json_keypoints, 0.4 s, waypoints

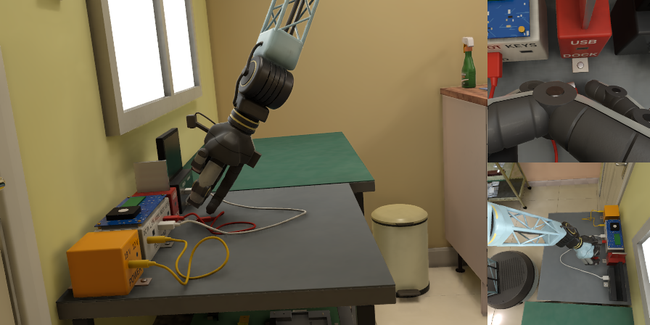R 872 -248 850, 54 -22 -81, -42 -91 -3, 18, tips 0 -13 166, 30 -54 61, 0 29 178, -30 26 178. Camera 1006 782 1126, -22 -96 -20, -97 24 -10
{"arm": {"points": [807.7, -221.8, 948.1, 880.1, -231.2, 850.9, 864.1, -265.7, 849.8], "thumb": [0.0, -12.8, 166.0], "index": [30.3, -54.1, 60.5], "middle": [0.0, 28.6, 178.0], "ring": [-30.3, 26.2, 178.2]}}

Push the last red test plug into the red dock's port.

{"arm": {"points": [804.0, -195.3, 961.5, 856.9, -221.8, 855.4, 834.3, -251.8, 858.4], "thumb": [0.0, -12.7, 166.1], "index": [30.3, -53.0, 60.4], "middle": [0.0, 28.7, 178.0], "ring": [-30.3, 29.7, 178.3]}}
